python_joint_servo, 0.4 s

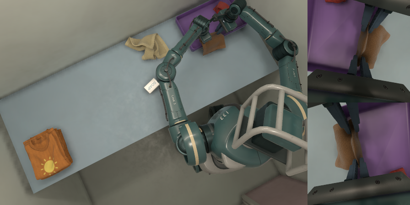R joints 76 24 -72 60 85 -91 -68, 577 -144 878, -8 19 -98, 98 22 -4, 8. L joints 85 4 -92 57 96 -72 -27, 561 -52 881, 3 -28 -96, -98 -21 3, 10. Torso joints 359. Base. Camera 129 351 2061, 13 -4 -99, -25 -97 0
right.servo_j([1.325, 0.411, -1.265, 1.047, 1.479, -1.589, -1.188])
right.gripper.move(0.008)
left.servo_j([1.481, 0.073, -1.603, 0.992, 1.671, -1.252, -0.463])
left.gripper.move(0.010)
torso.move(0.359)
base.move(0.000, 0.000, 0.000)

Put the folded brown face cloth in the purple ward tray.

right.servo_j([1.316, 0.356, -1.279, 0.936, 1.423, -1.406, -1.267])
right.gripper.move(0.004)
left.servo_j([1.476, 0.043, -1.662, 0.902, 1.580, -1.132, -0.521])
left.gripper.move(0.006)
torso.move(0.360)
